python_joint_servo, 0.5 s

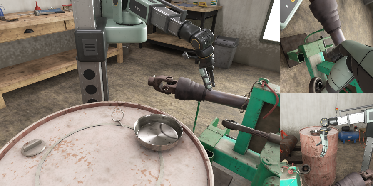R joints 59 79 99 55 23 -75 -145, 397 -466 864, 22 -49 -85, 32 86 -41, 96, tips 15 -12 123, 21 106 124, 4 106 125, -13 107 122. Torso joints 684. Camera 12 -1285 1313, 7 87 -50, 100 -7 1
arm.servo_j([1.026, 1.375, 0.099, 0.055, 0.406, -1.307, -2.532])
arm.gripper.move(0.096)
arm.move_thumb(0.015, -0.012, 0.123)
arm.move_index(0.021, 0.106, 0.124)
arm.move_middle(0.004, 0.106, 0.125)
arm.move_ring(-0.013, 0.107, 0.122)
torso.move(0.684)

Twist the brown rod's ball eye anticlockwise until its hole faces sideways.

arm.servo_j([0.913, 1.271, 0.134, 0.090, 0.388, -1.178, -2.614])
